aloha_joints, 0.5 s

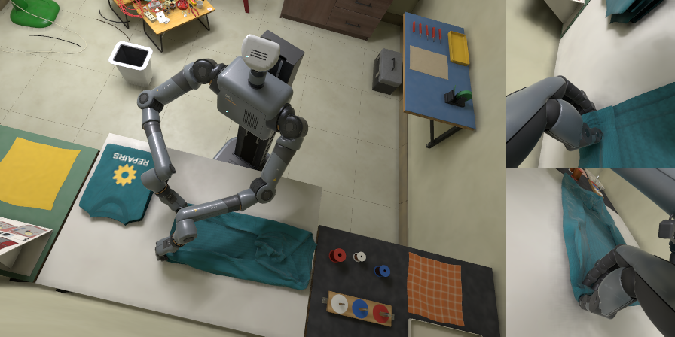R joints 45 43 -53 99 85 -54 -35, 550 -13 22, 1 11 -99, 12 99 11, 12, tips 17 32 124, 25 61 125, 6 59 125, -14 59 121. L joints 49 18 -39 65 34 -58 -9, 733 69 21, 15 21 -96, -72 69 4, 15, tips 16 -30 124, 25 -62 125, 6 -61 125, -14 -61 121. Torso joints 619. Base. Camera 729 307 1324, -38 -11 -92, -56 82 13
[0.861, 0.307, -0.673, 1.128, 0.587, -1.014, -0.158, 0.16, 0.016, -0.030, 0.124, 0.025, -0.062, 0.125, 0.006, -0.061, 0.125, -0.014, -0.061, 0.121, 0.792, 0.753, -0.926, 1.723, 1.478, -0.949, -0.607, 0.12, 0.017, 0.032, 0.124, 0.025, 0.061, 0.125, 0.006, 0.059, 0.125, -0.014, 0.059, 0.121, 0.619, 0.000, 0.000, 0.000]

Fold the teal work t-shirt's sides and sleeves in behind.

[0.851, 0.314, -0.671, 1.140, 0.586, -1.015, -0.158, 0.00, 0.017, -0.042, 0.123, 0.023, -0.050, 0.124, 0.006, -0.049, 0.124, -0.013, -0.051, 0.121, 0.797, 0.741, -0.930, 1.713, 1.473, -0.948, -0.604, 0.00, 0.017, 0.041, 0.124, 0.023, 0.049, 0.124, 0.006, 0.049, 0.125, -0.013, 0.049, 0.121, 0.619, 0.000, 0.000, 0.000]
